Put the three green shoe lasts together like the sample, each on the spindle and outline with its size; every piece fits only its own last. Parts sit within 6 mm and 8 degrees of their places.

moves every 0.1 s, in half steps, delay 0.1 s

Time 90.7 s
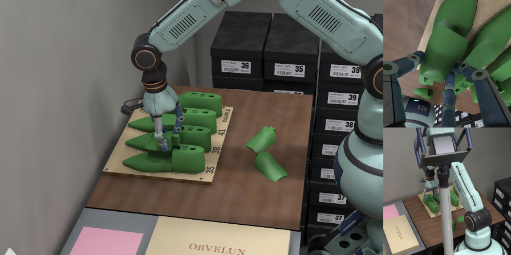C533 R475736606514599501520497598036t500451647i508513648m491512648e538624600

R501508502
R500508500
R500508500
R500506500
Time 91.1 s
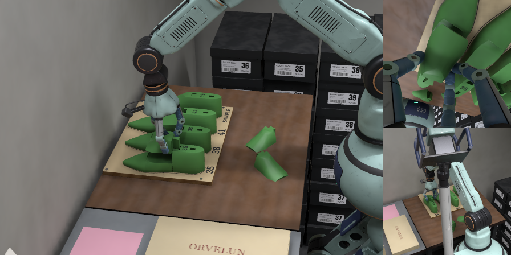C533 R475738606513599501520496598036t500451647i508513648m491512648e537625600

hold
hold
R502500499
hold
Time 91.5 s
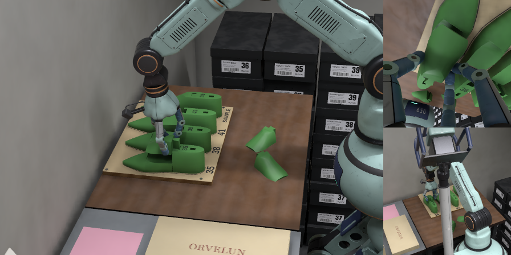C533 R475739606513599501520496598036t500451647i508513648m491512648e537625600

R500502500
R500508500501500502500
R502514499501500504500
R504520499
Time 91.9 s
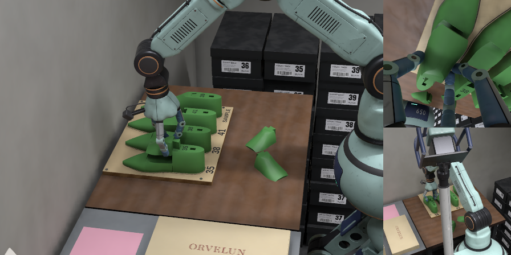C533 R476740606512599502520496598036t500451647i508513648m491512648e537625600

R500524500500500500500
R500522500499500496500
R498516501
R498510501
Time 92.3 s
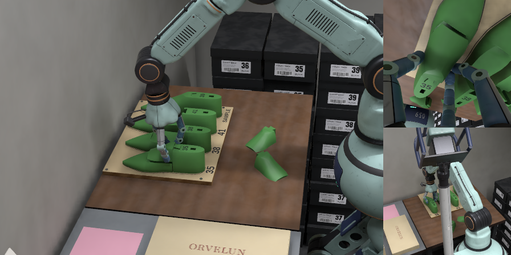C533 R476745605513599501520496598036t500451647i508513648m491512648e535627600

R500508500
hold
hold
Rt500495500i510506500m490506500
Rt500492500i509505499m491505499
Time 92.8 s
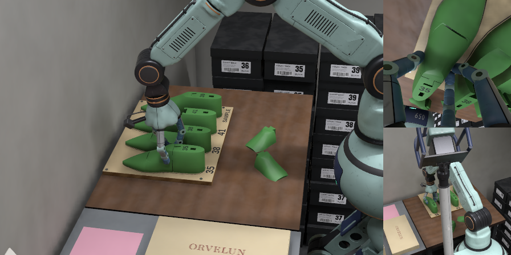C533 R476746605513599501520496598036t500451647i508513648m491512648e534628600

Rt500489500i509505499m491505499
Ri510505499m490505499
Rt500501500i513504500m487505500
Rt500505500i515503500m490502500
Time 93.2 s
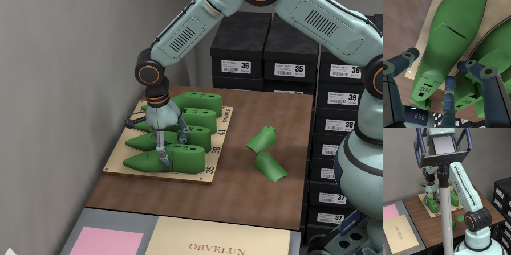C533 R476746605513599501520496598059t500441647i519519647m480517647e534629600

Rt500506500i511500500m494499500
Rm497498500
Ri503499500
hold
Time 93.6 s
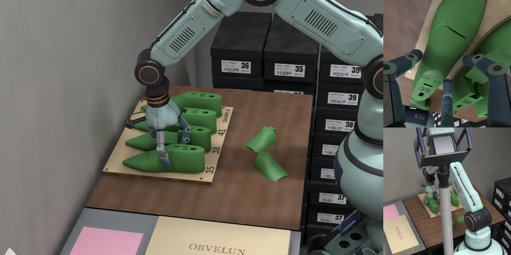C533 R476746605513599501520496598066t500447647i532519647m471517647e534629600

hold
R500476496
R501452493500496500500
R520446492500476500500
R540456493499456503500
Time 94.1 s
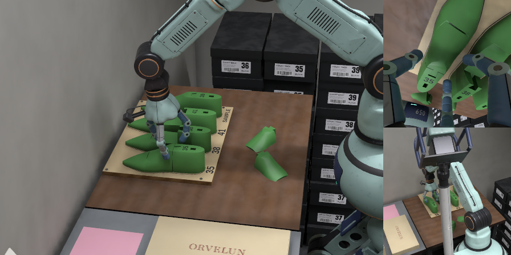C533 R476740605512599502516496599067t500447647i532519647m471517647e536626599

R553470492499442503500
R557482492499432503500
R559492491497430503500
R561496491496430501500
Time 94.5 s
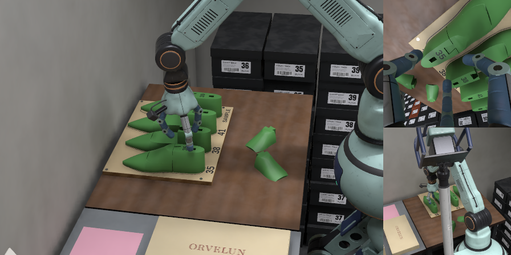C533 R486734603509599506477497597067t500447647i532519647m471517647e546615597

R559498491498432501500
R560500493496432501500
R562502492496430501500
R560502493496432500500
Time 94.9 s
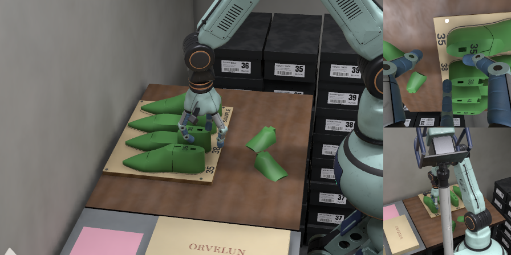C533 R501734601502600507426497567067t500447647i532519647m471517647e556607596

R559504491496430500500
R559508491496430500500
R560510493496432500500
R560512493497432497500
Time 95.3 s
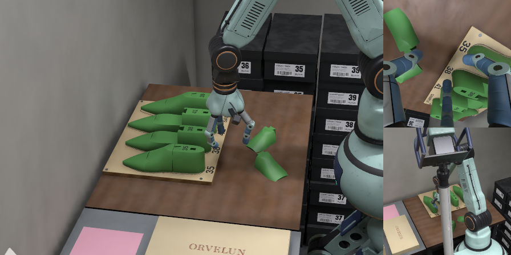C533 R514735599499600504402498520067t500447647i532519647m471517647e564602596

R557516492497432497500
R557522492495432498500
R553528494497438497500
R545532495497446497500
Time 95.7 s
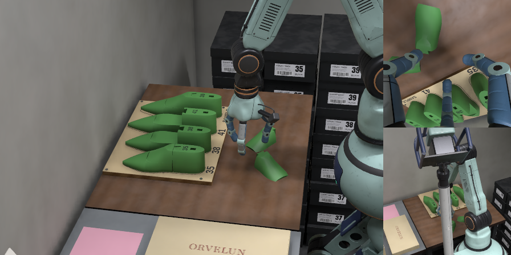C533 R527739598499600501405499469067t500447647i532519647m471517647e569600596

R533534495497462499500
R518534497500478500500
R508522499500490500500
hold
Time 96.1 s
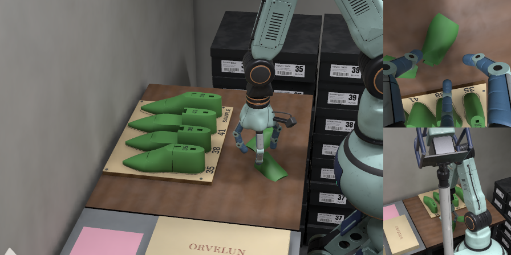C533 R533747597499600500416499446067t500447647i532519647m471517647e564602597

hold
hold
Rt500485500i489493501m510494502
Ri492495503m509495503
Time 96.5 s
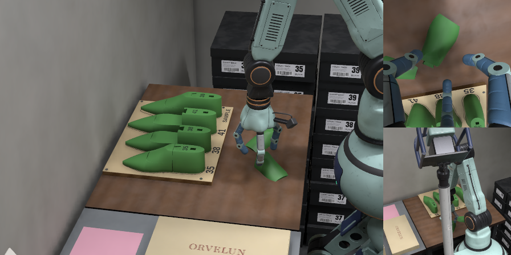C533 R533747597499600500416499446067t500447647i532519647m471517647e564603597

Rt500486500i492495503m509495502
Rt500494499i489494500m512493498
Ri487492498m513492497
Ri486492496
